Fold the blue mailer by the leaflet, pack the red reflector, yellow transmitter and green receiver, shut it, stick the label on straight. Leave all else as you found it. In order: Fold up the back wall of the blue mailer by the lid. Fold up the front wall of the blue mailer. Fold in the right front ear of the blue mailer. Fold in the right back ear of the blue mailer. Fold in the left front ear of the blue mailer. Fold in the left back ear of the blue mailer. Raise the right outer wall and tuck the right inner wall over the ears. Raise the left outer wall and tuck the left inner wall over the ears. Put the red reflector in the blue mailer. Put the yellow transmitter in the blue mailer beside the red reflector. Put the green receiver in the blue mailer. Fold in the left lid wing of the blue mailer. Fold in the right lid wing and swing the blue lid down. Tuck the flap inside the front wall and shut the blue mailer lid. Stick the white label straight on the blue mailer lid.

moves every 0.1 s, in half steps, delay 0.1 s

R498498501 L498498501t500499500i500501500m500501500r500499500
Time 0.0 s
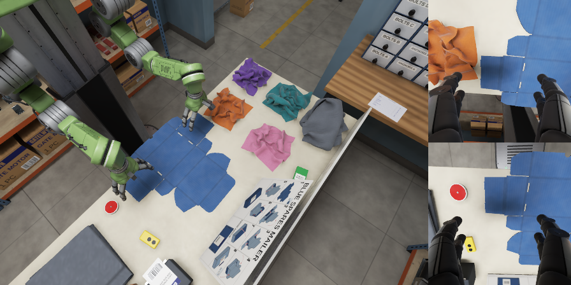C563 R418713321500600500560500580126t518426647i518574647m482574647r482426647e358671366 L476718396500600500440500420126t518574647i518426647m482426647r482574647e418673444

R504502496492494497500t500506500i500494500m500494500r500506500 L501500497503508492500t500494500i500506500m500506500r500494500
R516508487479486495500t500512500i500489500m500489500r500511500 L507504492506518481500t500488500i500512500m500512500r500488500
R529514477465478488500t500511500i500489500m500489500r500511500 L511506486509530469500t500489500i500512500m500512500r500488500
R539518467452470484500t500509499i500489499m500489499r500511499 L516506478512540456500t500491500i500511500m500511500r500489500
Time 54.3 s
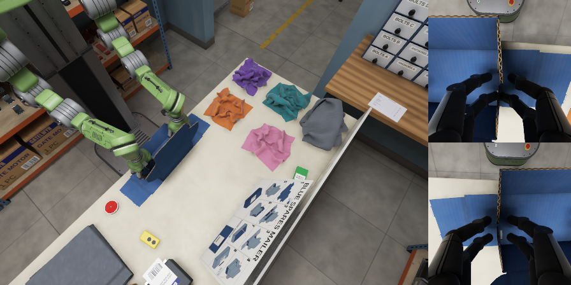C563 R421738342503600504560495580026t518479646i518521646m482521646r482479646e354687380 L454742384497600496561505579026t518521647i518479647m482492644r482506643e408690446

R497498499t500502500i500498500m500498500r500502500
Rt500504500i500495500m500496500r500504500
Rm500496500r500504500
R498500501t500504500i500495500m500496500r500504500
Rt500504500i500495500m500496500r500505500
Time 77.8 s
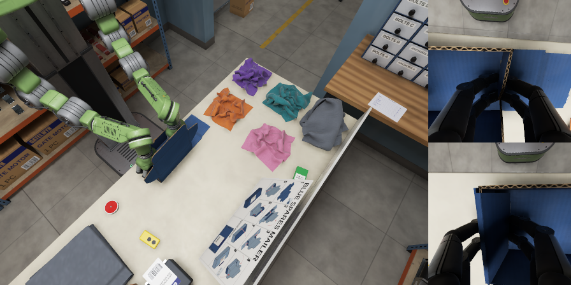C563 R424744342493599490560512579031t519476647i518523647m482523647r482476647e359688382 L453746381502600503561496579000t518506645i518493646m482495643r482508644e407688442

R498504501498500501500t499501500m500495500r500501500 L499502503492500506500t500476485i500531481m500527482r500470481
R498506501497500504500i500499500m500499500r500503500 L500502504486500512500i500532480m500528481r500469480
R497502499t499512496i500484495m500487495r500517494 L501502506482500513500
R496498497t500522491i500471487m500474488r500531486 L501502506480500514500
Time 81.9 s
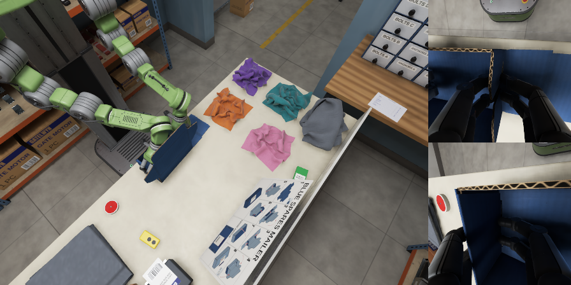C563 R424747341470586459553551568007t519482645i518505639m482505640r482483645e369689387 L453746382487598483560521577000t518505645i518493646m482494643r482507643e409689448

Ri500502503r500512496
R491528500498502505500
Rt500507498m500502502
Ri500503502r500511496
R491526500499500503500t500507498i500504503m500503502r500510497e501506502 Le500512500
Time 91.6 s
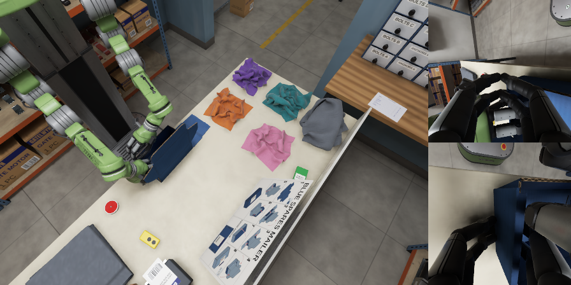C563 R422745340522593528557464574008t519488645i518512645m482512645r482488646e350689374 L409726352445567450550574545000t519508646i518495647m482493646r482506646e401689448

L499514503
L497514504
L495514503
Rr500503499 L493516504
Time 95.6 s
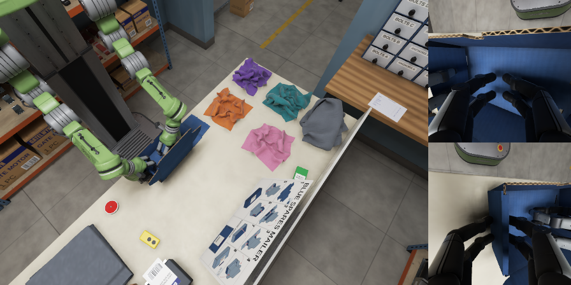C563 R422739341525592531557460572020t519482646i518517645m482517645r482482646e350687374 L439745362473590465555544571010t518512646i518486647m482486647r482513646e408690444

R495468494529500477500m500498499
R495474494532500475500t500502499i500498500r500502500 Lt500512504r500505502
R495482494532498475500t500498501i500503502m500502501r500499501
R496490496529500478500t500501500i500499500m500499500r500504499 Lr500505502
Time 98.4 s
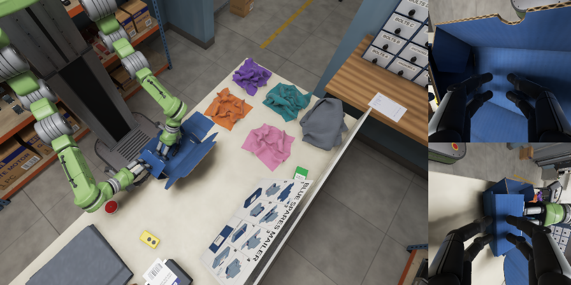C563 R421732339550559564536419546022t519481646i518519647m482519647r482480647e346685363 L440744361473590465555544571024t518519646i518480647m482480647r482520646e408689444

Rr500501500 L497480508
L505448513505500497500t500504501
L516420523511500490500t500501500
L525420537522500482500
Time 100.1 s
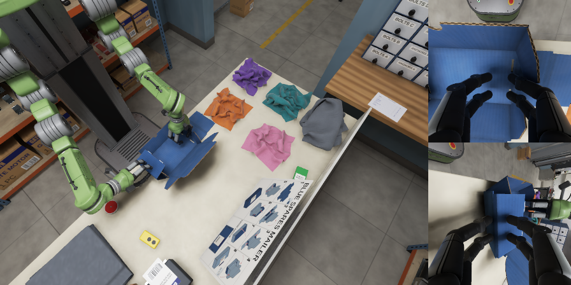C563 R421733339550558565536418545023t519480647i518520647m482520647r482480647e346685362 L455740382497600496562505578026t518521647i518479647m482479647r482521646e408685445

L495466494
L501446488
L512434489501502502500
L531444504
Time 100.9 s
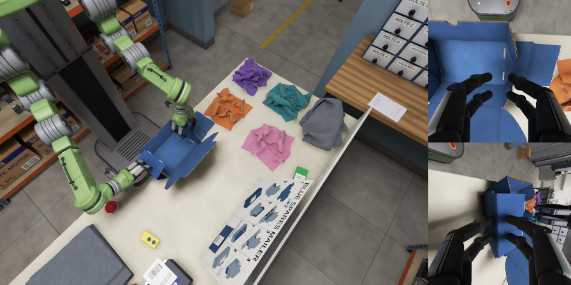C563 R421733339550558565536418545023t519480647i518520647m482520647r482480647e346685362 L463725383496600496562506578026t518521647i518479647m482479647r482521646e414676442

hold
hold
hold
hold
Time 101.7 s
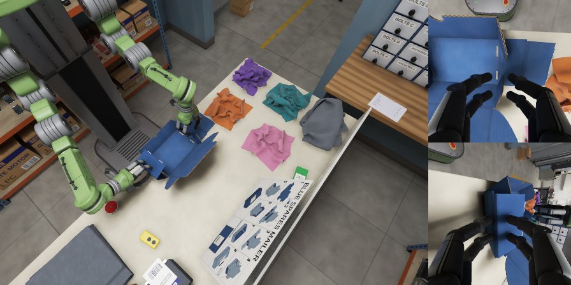C563 R421733339550558565536418545023t519480647i518520647m482520647r482480647e346685362 L466728386496600496562506578026t518521647i518479647m482479647r482521646e415677443

L499522503
hold
hold
hold
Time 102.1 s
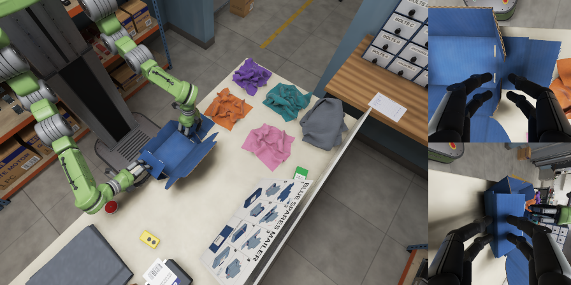C563 R421733339550558565536418545023t519480647i518520647m482520647r482480647e346685362 L467733386496600496562506578026t518521647i518479647m482479647r482521646e415680443

Lm500512497r500489498
Lm500513496r500488497
Lm500513496r500488497
Lm500511496r500488496
Lm500510497r500489497
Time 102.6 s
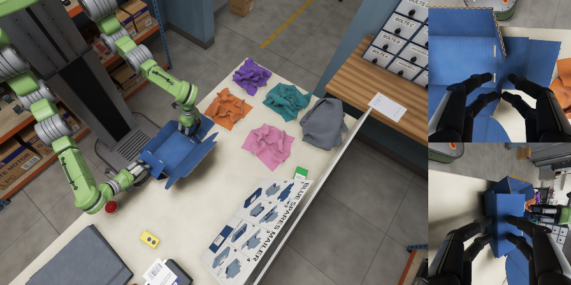C563 R421733339550558565536418545023t519480647i518520647m482520647r482480647e346685362 L467733386496600496562506578026t518521647i518479647m482491643r482510644e415680443

Lm500510497r500489496
Lm500511496r500488495
Lm500512494r500488494
Lm500513493
hold
Lm500513493
hold
L497500504
L490504507
L482508513
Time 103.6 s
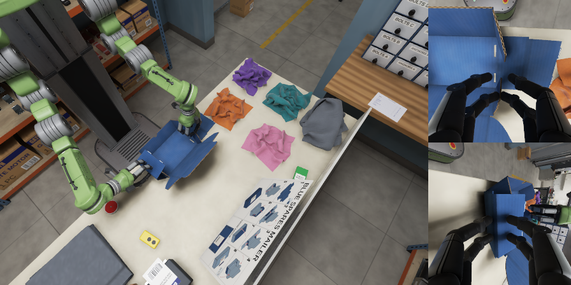C563 R421733339550558565536418545023t519480647i518520647m482520647r482480647e346685362 L467733386496600496562506578026t518521647i518479647m482493643r482508644e415680444

L476516519
L476520519
Re501498497 L479522515e486524512
L483520511
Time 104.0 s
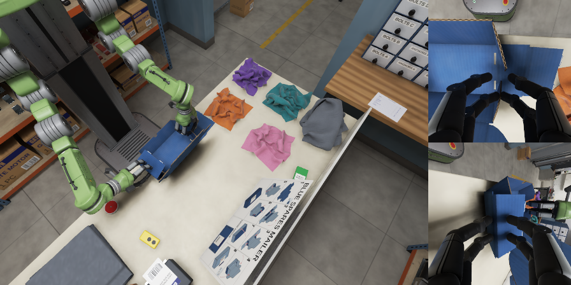C563 R421733339550558565535418545023t519480647i518520647m482520647r482480647e346685362 L462736389497600496562506578026t518521647i518479647m482494643r482508644e411683447

L488512508
hold
L499502503
hold
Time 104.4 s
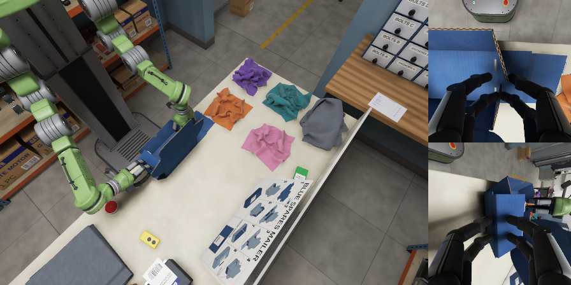C563 R421733339550558565536418545023t519480647i518520647m482520647r482480647e346685362 L460738390497600496562505578026t518521647i518479647m482494643r482508644e409686449

Lt500491500i500508500m500510496
Lt500485499i500513496m500511496
Lt500485498i500513496m500512495
Li500513495
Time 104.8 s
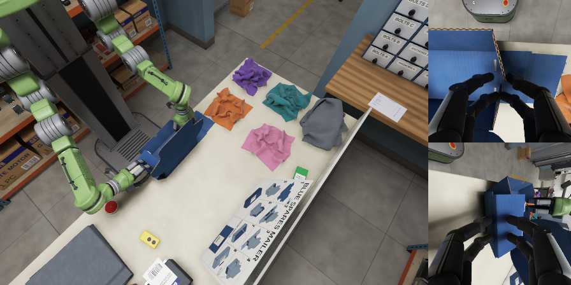C563 R421733339550558565536418545023t519480647i518520647m482520647r482480647e346685362 L460738390497600496562505578013t518514647i518485646m482493643r482508644e409686449

Li500511496m500513493
Lt500495498i500511496
Lt501492497i500512495
hold
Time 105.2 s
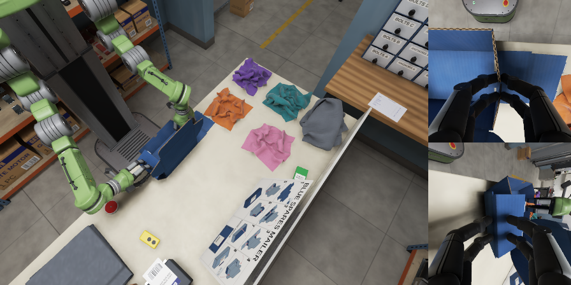C563 R421733339550558565536418545023t519480647i518520647m482520647r482480647e346685362 L460738390497600496562505578000t519507646i518493644m482494643r482508644e409686449

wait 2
Lt499495498m500511496
Lt499493496m500512495
Lt498490495m500512494
Lt499488493m500513493
Lt499486493
L500504500t500485493m500513493
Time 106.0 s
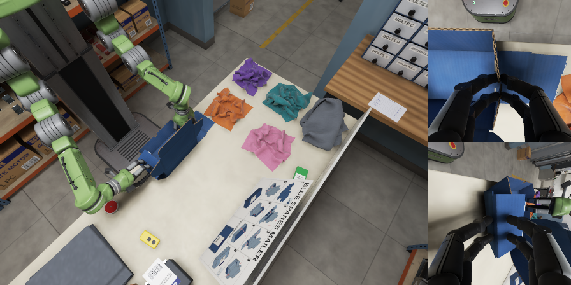C563 R421733339550558565536418545023t519480647i518520647m482520647r482480647e346685362 L460738390496600496562505578000t518506645i518492644m482494643r482508644e409686449

L498512496500502500500
L496522493
L497530490
L496538493
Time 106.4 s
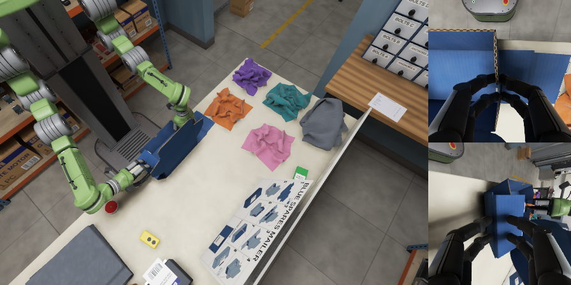C563 R420733339550558564535418545023t519480647i518520647m482520647r482480647e346685362 L460740389497600495563505577000t517504645i518490644m482495642r482509644e410686448

L496538496
L495534498
hold
hold
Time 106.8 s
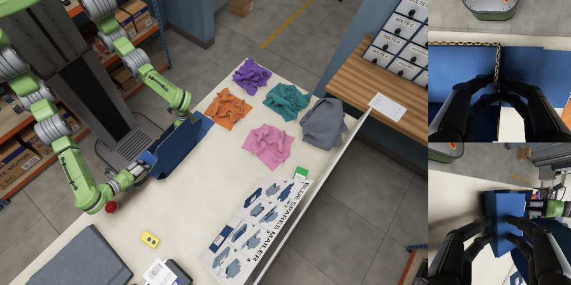C563 R421733339550558565536418545023t519480647i518520647m482520647r482480647e346685362 L460744387497600495563505578000t517503644i518489645m482495641r482509643e410688447

hold
hold
R502500504500502500500
R505498506
R509494513500502500500
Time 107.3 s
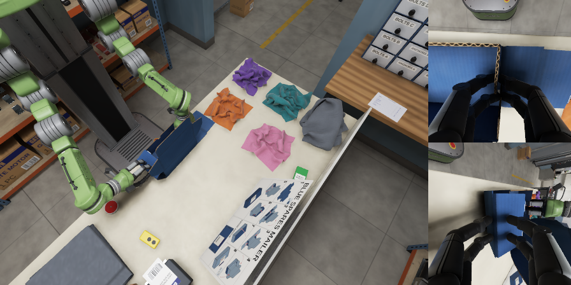C563 R421733339551558564536418545023t519480647i518520647m482520647r482480647e346685362 L460744387497600495563505578000t517503644i518489645m482495641r482509643e410688447

R513488518
R515488521
R515490521
R514492520r500499500
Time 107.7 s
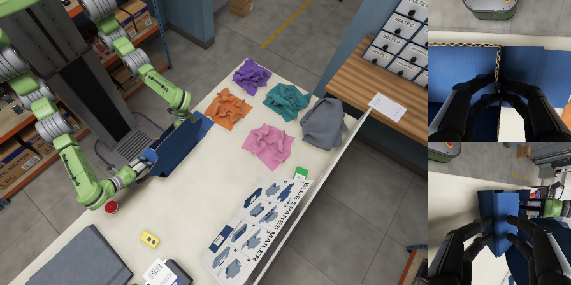C563 R423731342551558564536418545024t519480647i518520647m482520647r482480647e346686364 L460744387497600495563505578000t517503644i518489645m482495641r482509643e410688447

R513494518
hold
Rt499500500r500501500
R503500505r500502500
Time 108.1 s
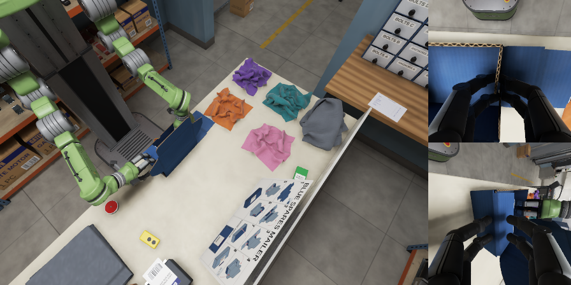C563 R425730345551558564536418545024t519480647i518520647m482520647r482479647e347686366 L460744387497600495563505578000t517503644i518489645m482495641r482509643e410688447

hold
Ri500497500m500497500r500501500
Ri500495500m500495500r500500501
Ri500495500m500495500r500499500
Rt501501500i500498500m500497500r500501500
Rt501507498i500492497m500492497r500510497
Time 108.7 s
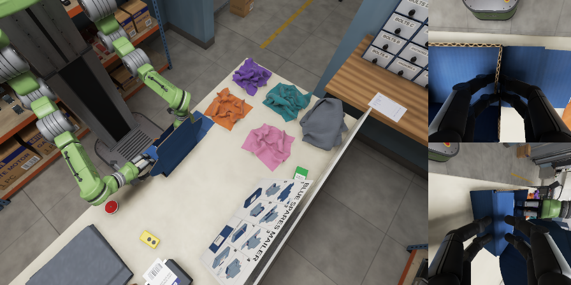C563 R426730345551558564536418545021t518479647i518516647m482516647r482478647e347686366 L460744387497600495563505578000t517503644i518489645m482495641r482509643e410688447

R503502505
R503504505t500506498
R503506505
R503508505i500497499
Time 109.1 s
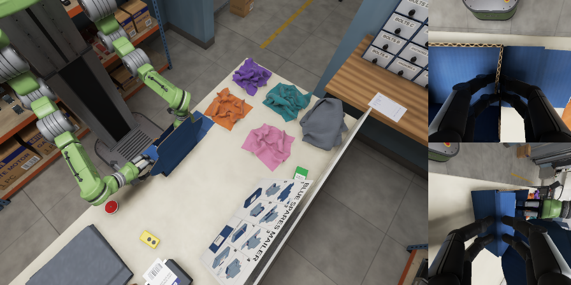C563 R426731345551558564536418545012t519484645i518511645m482511645r482482645e347686366 L460744387497600495563505578000t517503644i518489645m482495641r482509643e410688447

R503510505
R503512505
R503516505i500496498r500505499
R503518505m500495498r500503500
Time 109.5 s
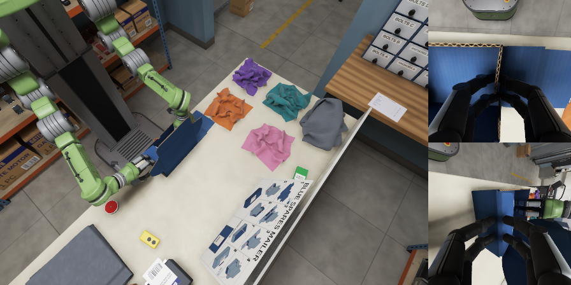C563 R426732345552557564536418545012t519486645i518513646m482513645r482484645e347686366 L460744387498600495563505578000t517503644i518489645m482495641r482509643e410688447

R501516506i500493497
Rm500492497
Rr500500501
Ri500493498m500493498r500501500
Lt501501500i500511495m500509496r500490496
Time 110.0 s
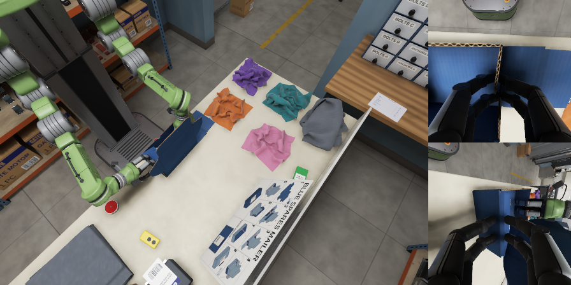C563 R426733345552557563536418545013t519486645i518515646m482515646r482486644e347687366 L460744387497600495563505578000t517503644i518489645m482495641r482509643e410688447

R501516506 Li500504499m500503499r500496499
R504518507 Lt500500499i500499500m500499500r500501500
R502518508r500500501 L496512504t500499499
R501516506 L499502503t500500499i500497500m500499500r500502500
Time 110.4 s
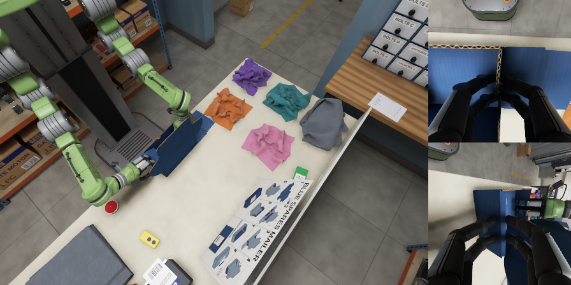C563 R426733345552557563536418545015t519486645i518517646m482517647r482487643e347687366 L460745387497600496563505578000t517506645i518490645m482494642r482509644e410688447

Rr500499502 L500494500500500500500
L501486497499500498500i500499500
L501482497
L502478499i500501500
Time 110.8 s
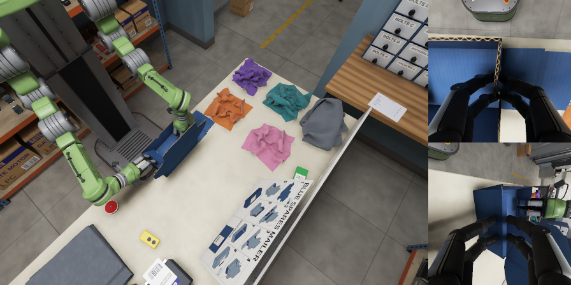C563 R426734345552557563536418545016t519486645i518518647m482518647r482489642e347688366 L459744387497600496563505577003t517506644i518487645m482493642r482511644e410688447

L502456499i500503500m500502500
L498432496498500501500m500503499
L483430479488498511500
L467442461475498522500
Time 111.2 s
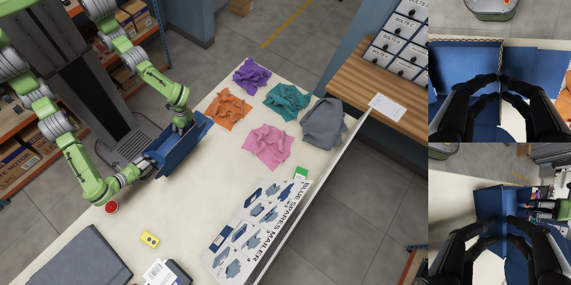C563 R426734345552557563536418545016t519486645i518519647m482519647r482489642e347687366 L459734387497600495563506577002t517506644i518488645m482494642r482512644e410683446

L452466446470500529500t500502501m500499501
L445492436468500530500t500506501i500498501m500495503r500501501
L445510431471500523500t501507502m500493504r500501502
L447518435479500517500i500497501m500493503
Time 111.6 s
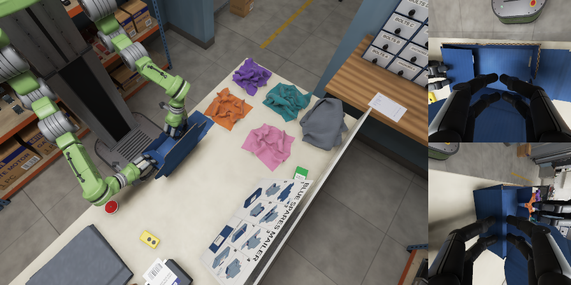C563 R426734345552557563536418545016t519486645i518519647m482519647r482489642e347688366 L449726375480595475559532574003t517508645i518489645m482494642r482512644e411680447

L455520446486500512500t501503501i500498501m500495503r500501502
L468518458490500507500
L482512478
hold
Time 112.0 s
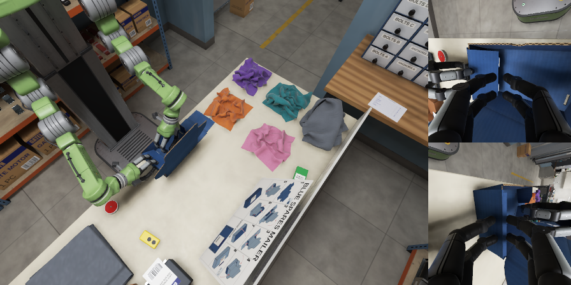C563 R426734345552557563536418545016t519486645i518519647m482519647r482489642e347688366 L439730362471589464555546569011t518513646i518487646m482487646r482514646e409683444

hold
hold
hold
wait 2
R501500502500500500500
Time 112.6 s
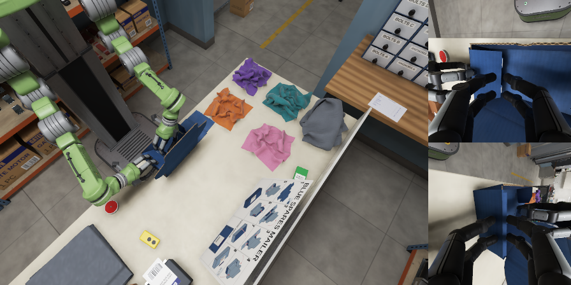C563 R426734345552557563536418545017t519486645i518519647m482519647r482489642e347688366 L439730362471588464555547569011t518514646i518487646m482486647r482514647e409683444

hold
hold
Ri500491497m500491497r500502500
Rt500501500r500503500
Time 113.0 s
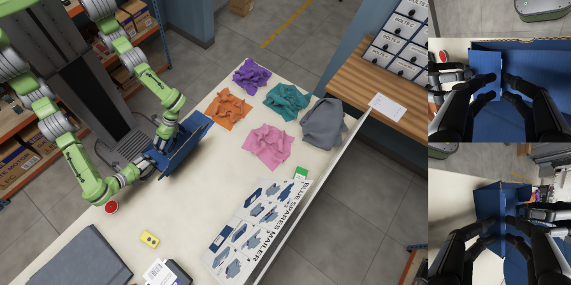C563 R426733345552557563535418545014t519486645i518516646m482516647r482486644e347687366 L439730361471588464555547569011t518514646i518487646m482486647r482514647e409684444

R497510504
R498518505501498502500
R497524508502498504500i500490496m500490496r500503499
R497522508502498504500t500502499i500487495m500487495r500503499
Ri500485495m500485495r500504500
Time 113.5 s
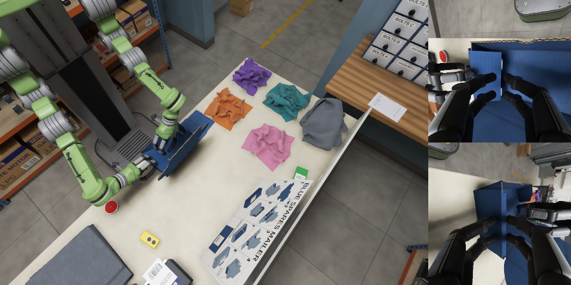C563 R426734345552557563535418545015t519487645i518518646m482518647r482488643e347687366 L438730362471588464555547569011t518514646i518487646m482486647r482514647e409683444

R497520508t500503498i500484494m500484494r500505499
Rt500503499i500482494m500483494r500506499
Rt500504499i500481493m500481493r500507498
Rt500504499i500480492m500480492r500508497
Ri500478492m500479492r500510497 L502500499
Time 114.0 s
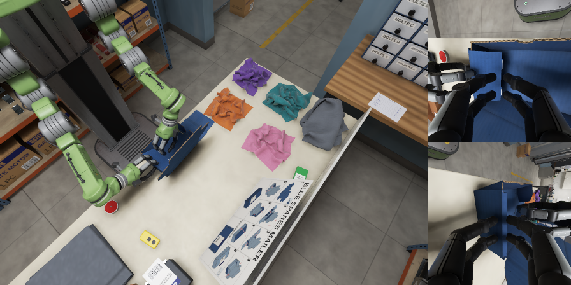C563 R426734345552557564535418545013t519490643i518518646m482518647r482489643e347687365 L438730362471588464555547569011t518514646i518487646m482486647r482514647e409683444

Rt500505498i500477491m500477491r500511496
Rt500506497i500476490m500476490r500512496
Ri500475489m500475489r500513495
Rt500507496i500474488m500474488r500514494
Rt500507497i500472488m500473488r500515494
R497522508504498500500t500508496i500471487m500472487r500517493
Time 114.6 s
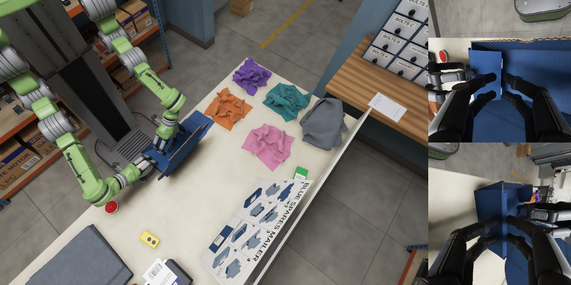C563 R426734345552557564535418545011t519491642i518518646m482518646r482489643e347687365 L439730361471589464555547569011t518514646i518487646m482486647r482514647e409683444

R497524508511496495500t500508496i500470486m500470486r500518492
R497528508516496492500t500509496
R496530511516498492500
R497532513514500493500i500468485m500469485 L503502501
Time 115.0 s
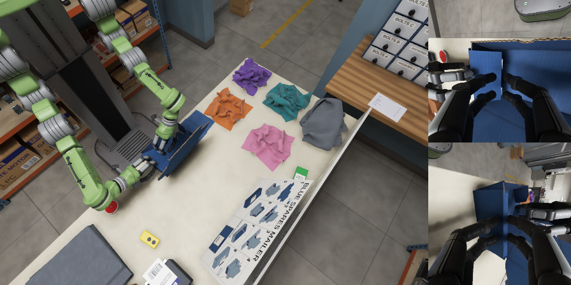C563 R426734345554549568530413539011t519492642i518520647m482520647r482490642e348688363 L438730361471589464555547569011t518514646i518487646m482486647r482514647e409683444

R497532513511498495500t500507497
R497530513508498498500i500465483m500466483
Rt500506497i500463482m500464482r500517492
R498528514
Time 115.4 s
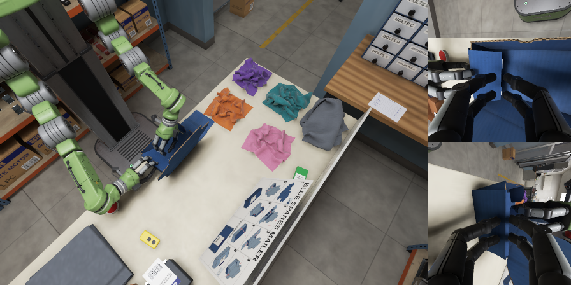C563 R426735344557542571525409533012t519494640i518522648m482522647r482492641e348688361 L439731361471589464555547569011t518514646i518487646m482486647r482514647e409683444

Rt500508497i500461480m500462481r500518492
Ri500460479m500460480r500518492
Rt500509496i500459478m500459479r500517492
Rt500510495i500458477m500458478r500517492 Lt500501500i500498500m500499500r500501500
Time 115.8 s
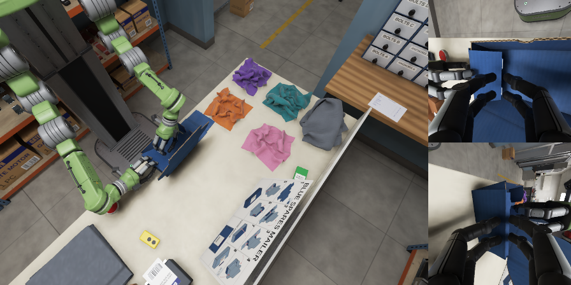C563 R426735345557542571525409533012t519495641i518522648m482522648r482497639e348689361 L439731361471589464555547569011t518514646i518487646m482486647r482514647e409683444

R497524513498498505500i500457476m500457477 L504496503504500496500t500507500i500493500m500493500r500507500
R496522511496498509500t500511494i500456475m500456475 L504492504512500489500i500493500
R497520508494500510500t500513493i500456474m500457475 L506488508524500481500
R496518506492500511500t500515492i500456473m500457474 L510486511534500474500
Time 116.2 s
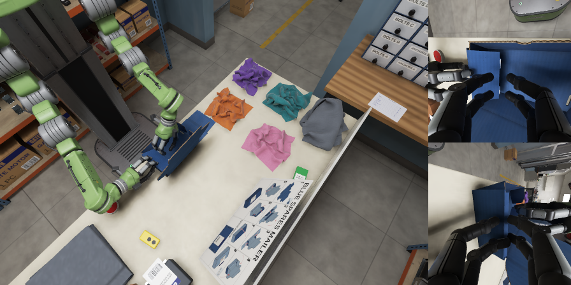C563 R426734345555545570526411536011t519493641i518520647m482519647r482512632e348688361 L439730363476592470558539572023t518520646i518481646m482481647r482519647e409682443

R496514504493500513500 L512482510537498470500
R496514506494502510500 L512482510538498469500
R499514507496502506500 L519482524537500472500
R499512507500500504500 L532480542532500475500
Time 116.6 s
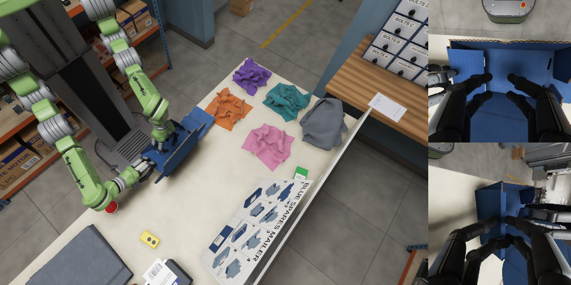C563 R425734344553552567531415542009t519490643i518515645m482515646r482510631e348687363 L442726366497600497562504578025t518520646i518479646m482479647r482521647e407676435

R499514507500500504500 L548486561514500488500
R500514509t500520489i500462476r500504500 L561496577494500505500
L564508582484500513500
L559520578484500513500
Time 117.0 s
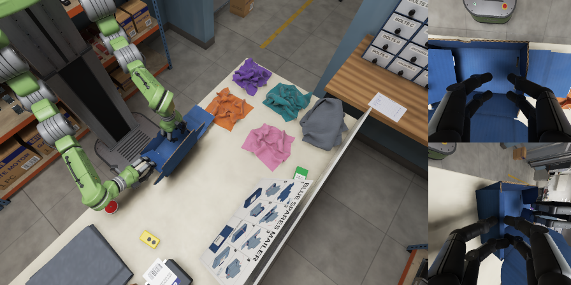C563 R425733344552553566532415543008t519489643i518514645m482514645r482509631e347687363 L453724380502600502562497579025t518520646i518479646m482479647r482521647e408674438

L539540552489500510500
L518560522
R498516505 L504564504
L500554500
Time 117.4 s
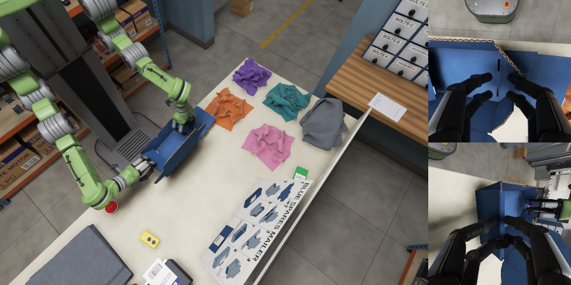C563 R426733344552554566532416543008t519490643i518514645m482514645r482509631e347687363 L460734389496600496562506578025t518520646i518479646m482479647r482520647e411680447

L500534500t500501501
L501514502
hold
Lt500501500r500501500
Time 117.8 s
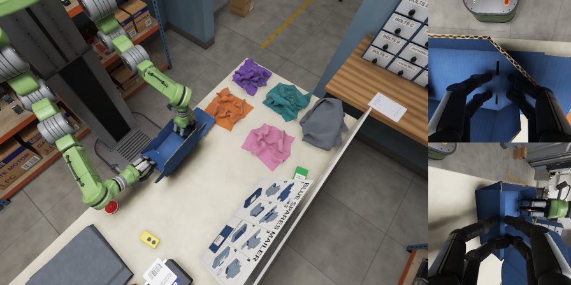C563 R426733344552554566532416543009t519490643i518514645m482514645r482509631e348687363 L461740389496600496562505579025t518520647i518479646m482479647r482520647e410684447

hold
R498514505502500504500 L496484497
R500514509498500505500 L494460492
R504512512495500507500 L496438493
R504512512493500508500 L503422501
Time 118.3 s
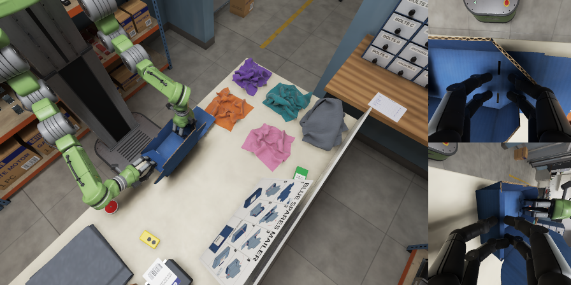C563 R426733344551555566533417544008t519490643i518514645m482514645r482509631e348687364 L460736388497600496562505578026t518521647i518479646m482479647r482521647e410682447

R504512512493500508500 L512436514e507472501
R504512512495500507500 L523466529e510490506
R501512511498500505500 L522490525
L510498511
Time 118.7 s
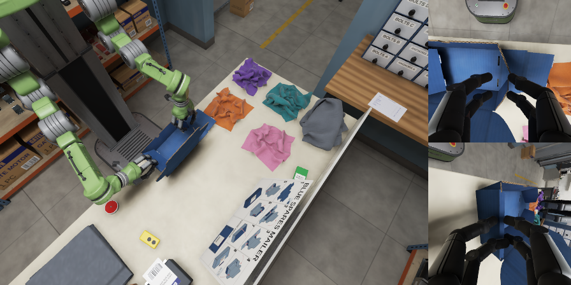C563 R427733345549562562537421549008t519490643i518514645m482514645r482509631e348686366 L462723391497600496562505579026t518521647i518479646m482479647r482521647e412676447

R499514507501500502500
hold
hold
R498514505
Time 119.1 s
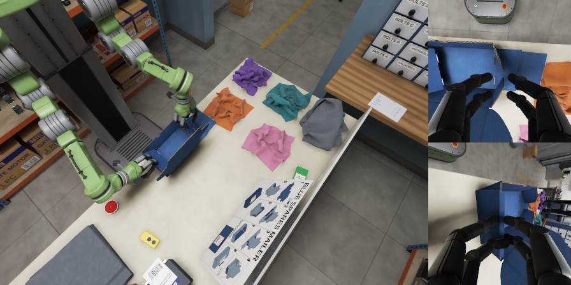C563 R427733345548563561538422550008t519490643i518514645m482514645r482509631e348686366 L463723392497600496562505578026t518521647i518479646m482479647r482521647e412676448

Rt500518491i500465479m500465479r500503502 L503508501
R499514507501500502500t500517491i500466479m500466479r500502502 L508530503500502500500
R500512509500500504500t500516492i500467481m500467481r500501503 L510552502500504500500
R500512509498500505500m500468481 L506572499
